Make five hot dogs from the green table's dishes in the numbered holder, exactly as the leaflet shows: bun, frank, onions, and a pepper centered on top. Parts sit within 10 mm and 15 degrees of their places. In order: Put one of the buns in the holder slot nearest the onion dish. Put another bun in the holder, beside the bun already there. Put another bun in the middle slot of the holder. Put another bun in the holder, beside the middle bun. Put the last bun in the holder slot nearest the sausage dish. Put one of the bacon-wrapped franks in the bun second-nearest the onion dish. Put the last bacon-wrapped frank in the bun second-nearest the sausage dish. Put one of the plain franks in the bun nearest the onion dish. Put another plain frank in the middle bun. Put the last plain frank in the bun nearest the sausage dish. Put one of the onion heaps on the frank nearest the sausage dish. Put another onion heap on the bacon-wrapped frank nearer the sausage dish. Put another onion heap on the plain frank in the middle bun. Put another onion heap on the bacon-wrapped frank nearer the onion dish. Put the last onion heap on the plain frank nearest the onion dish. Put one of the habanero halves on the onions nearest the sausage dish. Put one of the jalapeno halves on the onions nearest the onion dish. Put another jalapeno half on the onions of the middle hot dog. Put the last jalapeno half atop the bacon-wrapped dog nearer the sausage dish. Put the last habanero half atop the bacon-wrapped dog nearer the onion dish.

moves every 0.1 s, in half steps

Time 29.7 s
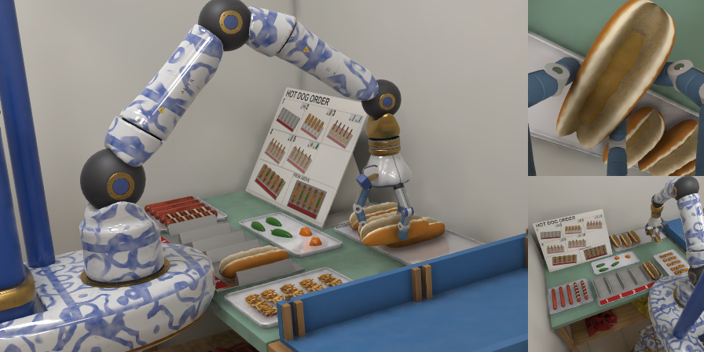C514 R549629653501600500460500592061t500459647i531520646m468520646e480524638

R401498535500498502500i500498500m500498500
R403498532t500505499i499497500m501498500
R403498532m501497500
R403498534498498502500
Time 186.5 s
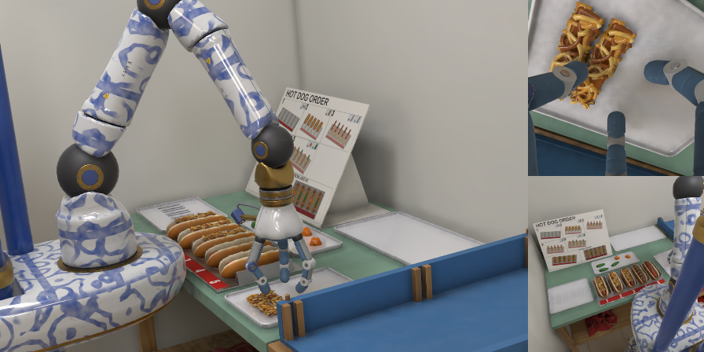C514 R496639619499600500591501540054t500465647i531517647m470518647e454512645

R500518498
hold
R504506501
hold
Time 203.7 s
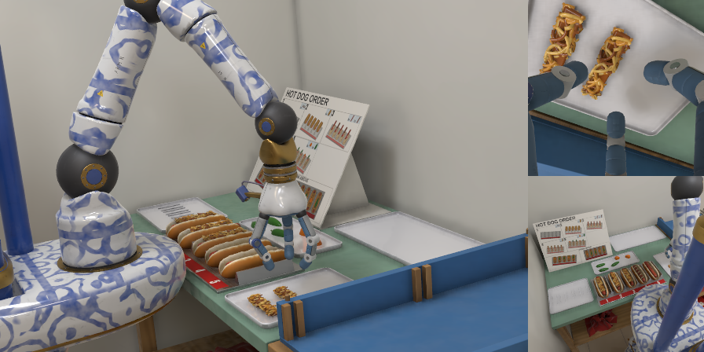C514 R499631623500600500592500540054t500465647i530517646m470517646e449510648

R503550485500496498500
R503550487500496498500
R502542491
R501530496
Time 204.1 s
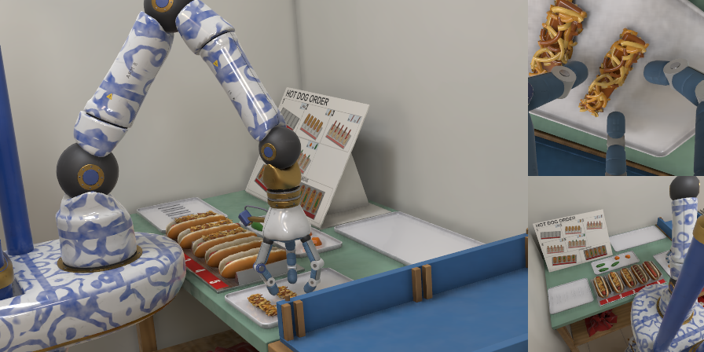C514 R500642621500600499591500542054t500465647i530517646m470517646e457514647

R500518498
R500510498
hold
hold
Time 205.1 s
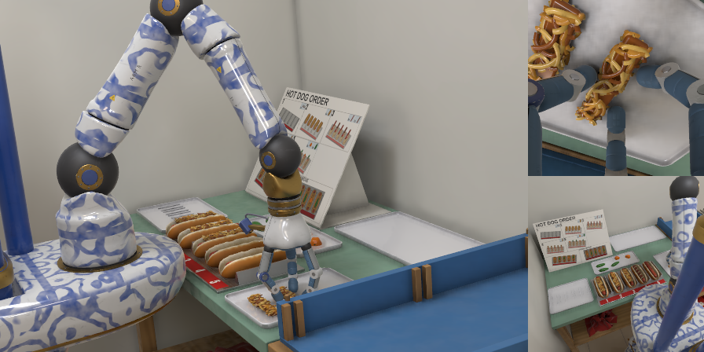C514 R500644620500600499591500542038t500474647i523514647m477514647e459516646

Rt500502498i498498498m503498498
Rt500503497i497497497m503497497
Rt500508498i494496498m506495498
Rm506496498
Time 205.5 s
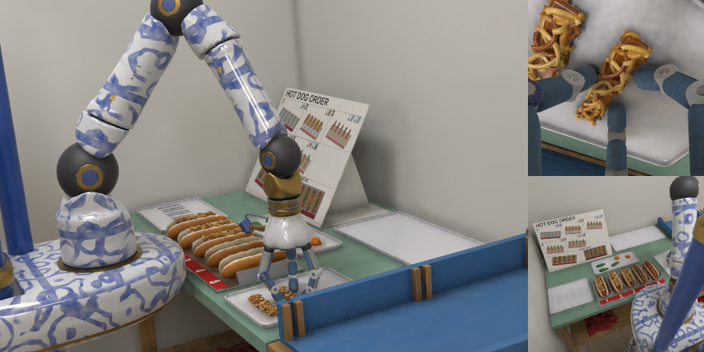C514 R500644620500600499591500542036t500473646i522514645m478514646e459516646

hold
hold
hold
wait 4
R500496500
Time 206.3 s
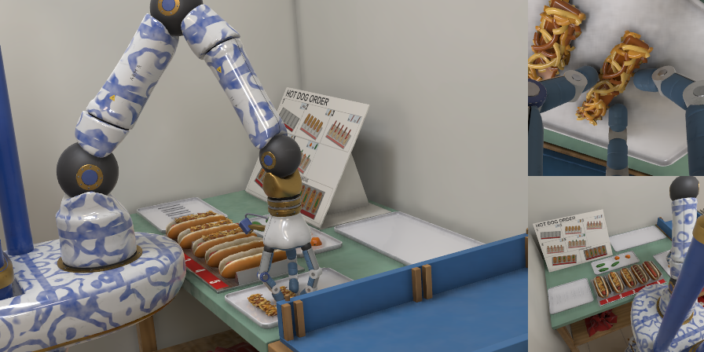C514 R500644620500600499591500542034t500474647i520514646m480514646e459516646

R500490500
R498478500
R498464500
R499452504500502500500
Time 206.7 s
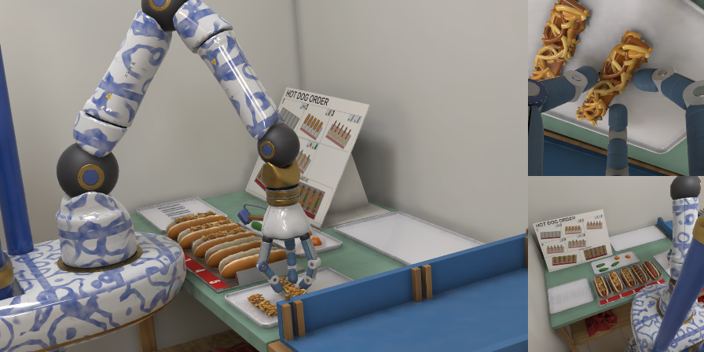C514 R499638621501600499591500542034t500474647i520514646m480514646e455513647

R496446509500508500500
R490454521500520500500
R483466535500532500500
R480480548500546500500
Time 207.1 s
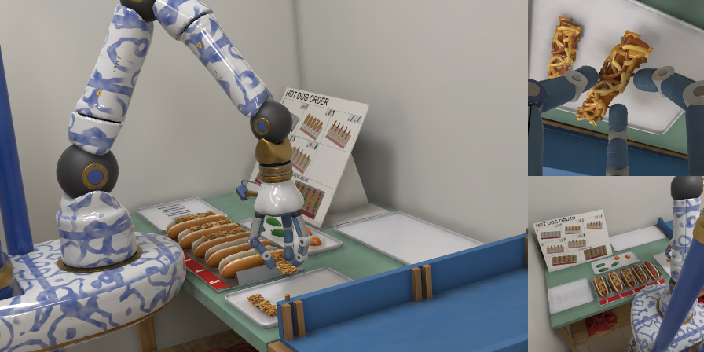C514 R497629626501600499597499524034t500474647i520514646m480514646e446508649

R474490557500556500500
R473494563502560500500e466492530
R471496564502562500500
R471496564500562500500
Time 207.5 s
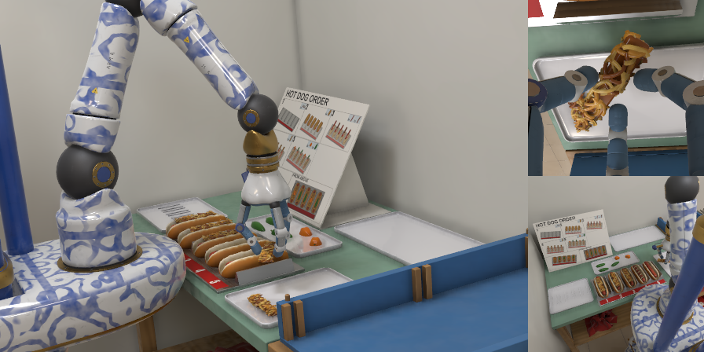C514 R491628640501600499598499479034t500474647i520514646m480514646e438506655

R471494564500562500500
R470496564502562500500
R471496562502562500500
R471496562502562500500
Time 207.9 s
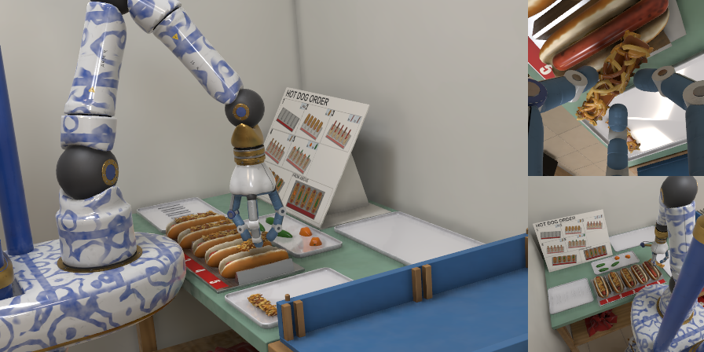C514 R484627653501600499578499438034t500474647i520514646m480514646e430505659

R471494564502562500500
R472496558502556500500
R478496548502548500500
R485496534500534502500
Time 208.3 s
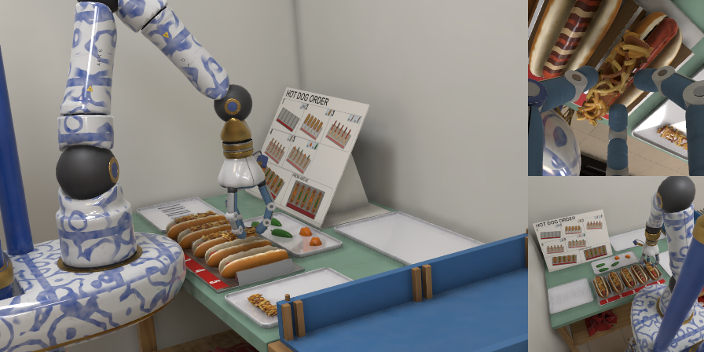C514 R479627664501600499552499414034t500474647i520514646m480514646e423504662

R490498521500520502500
R496500509502510500500
hold
hold
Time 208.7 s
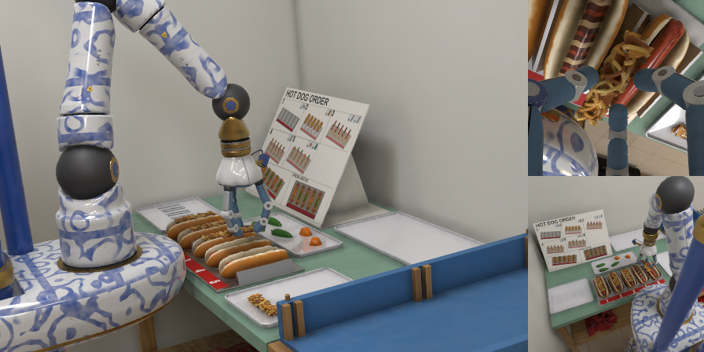C514 R478626667501600500543499410034t500474647i520514646m480514646e422504663

R497500507
R493504514
R489508523500498502500
R487512532
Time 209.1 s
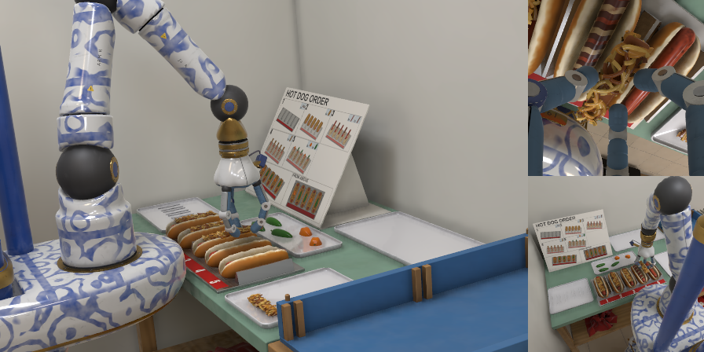C514 R476628671500600500544500410034t500474647i520514646m480514646e422505664

R487518532
R489522525
R493522514
R497520505
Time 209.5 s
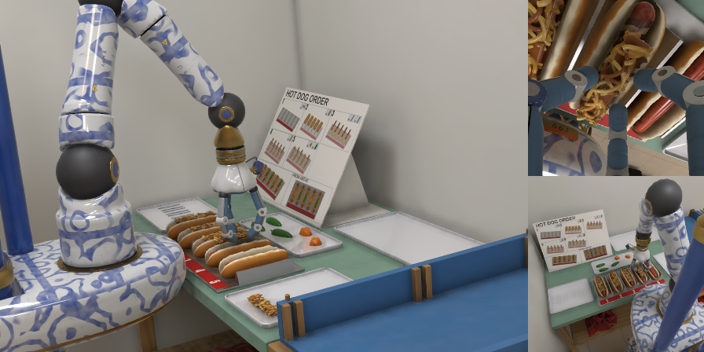C514 R474633675500600500544500410034t500474647i520514646m480514646e423507669

R498516500e506508517
R500510500
R500504500t500503498i499497499m501497499
Rt500498499i503500500m496500500
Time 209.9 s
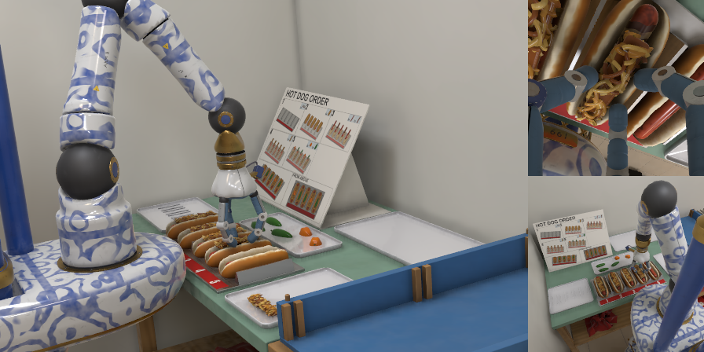C514 R474635675500600500544500410034t500474647i521514646m480514646e424508672

Rt500495499i506501500m493501500
Ri506502501m493502501
Rt500497500i506502501
Ri503501500
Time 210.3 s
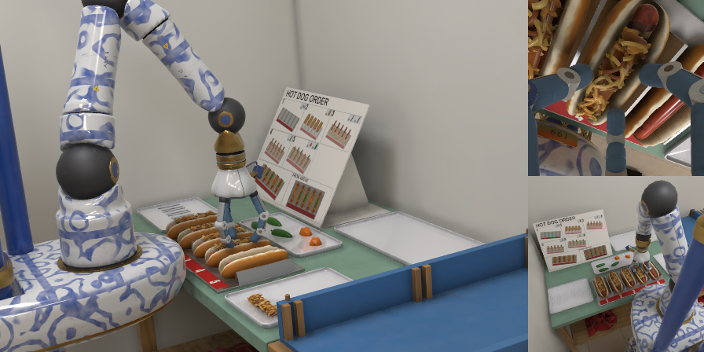C514 R474634675500600500544500410046t500469646i527516647m473515647e424508672

Ri501500500
R502498498
R502488498
R498482502
R488486521
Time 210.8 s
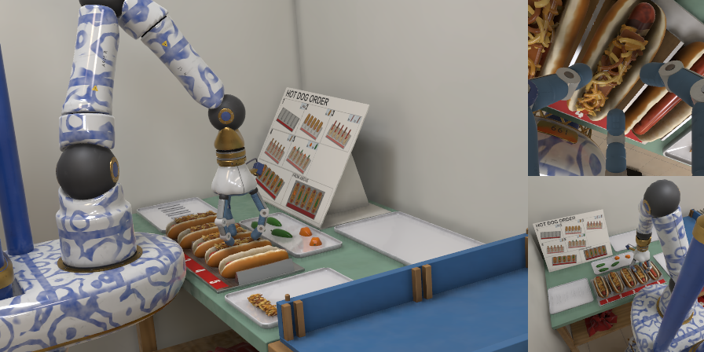C514 R474632675500600500544500410047t500469647i527516647m473516647e423507670

R483496535
R488508527
R496514509
R500512500
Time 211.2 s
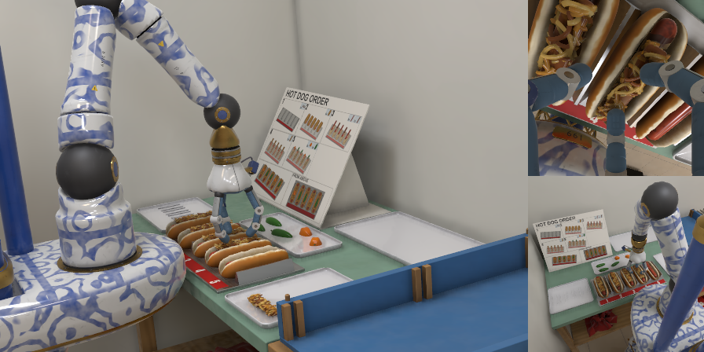C514 R472633680500600500543500410046t500469647i527515647m473516647e421508672

hold
Rm501500500
R500502500
R500500500i500501500
R500494498500498500500
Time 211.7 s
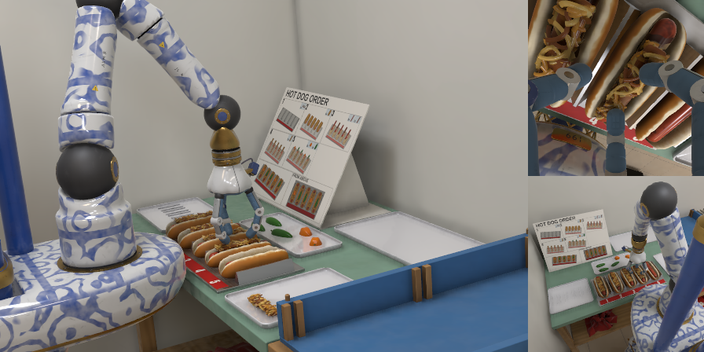C514 R472634680500600500543500410046t500469647i527515646m473515647e421508672

R501484496500496500500t500497500i503502500m498502500
R504476483500488500500t500496500i504502500m496502500
R508472465500476500500
R512478444500462502500
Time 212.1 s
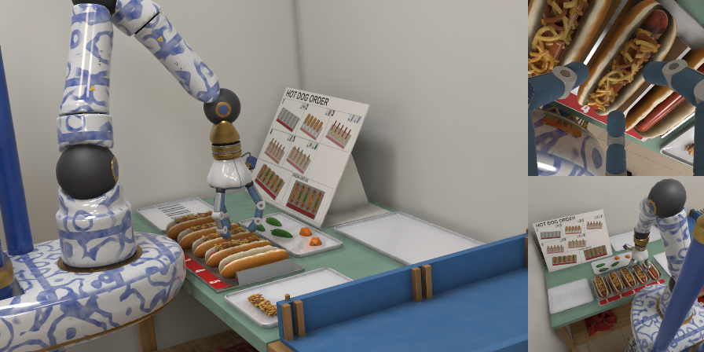C514 R473629676500600500552500415053t500465647i530517647m471517647e420505666

R515486429500450502500
R518492418500442500500
R521496411498438500500
R520500409498436500500
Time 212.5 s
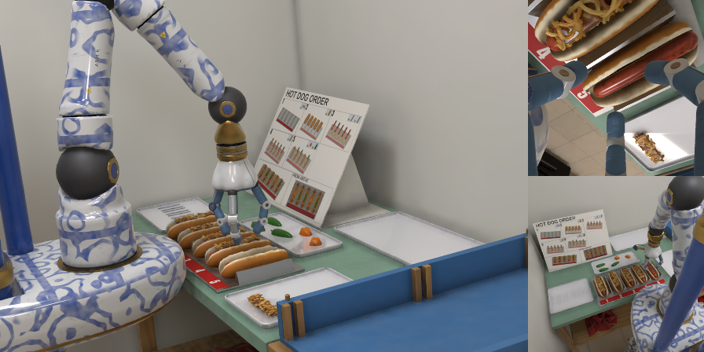C514 R477627659500600501582501443054t500465647i531518647m470517647e424503655

R522502409498436500500
R522500407498434500500
R522500409498436500500
R520500409498436500500
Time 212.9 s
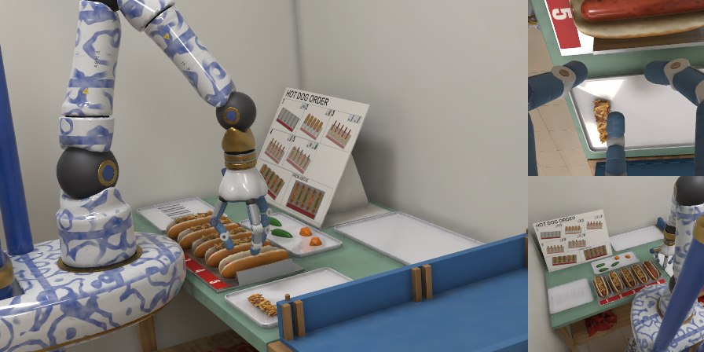C514 R481627640499600501599501488054t500465647i531518647m470517647e429503650

R520500409498436500500
R518502418498442500500
R517502430498452498500
R513500450500464498500
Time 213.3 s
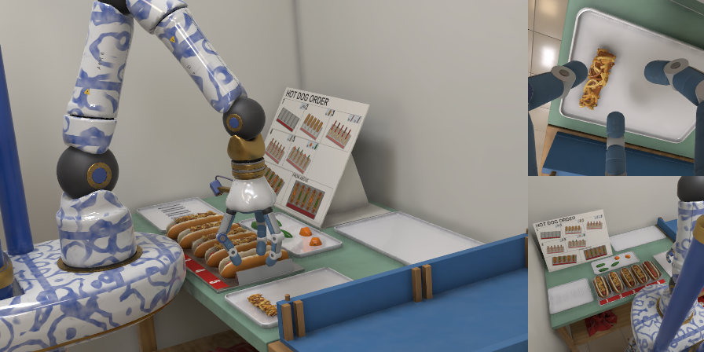C514 R485627623500600500595500530054t500465647i531518647m470517647e436504646

R507500468500478500500
R503500485498490500500
hold
hold
